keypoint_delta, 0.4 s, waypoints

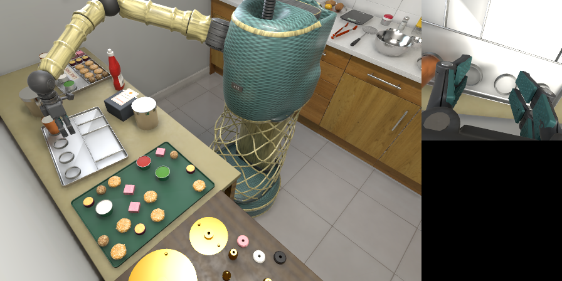R -610 815 796, 0 100 -1, 57 0 -82, 69. Base. Camera 938, 2 74 67, 100 -2 0

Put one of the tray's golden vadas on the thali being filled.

R581500443502500500502499500 B500500500
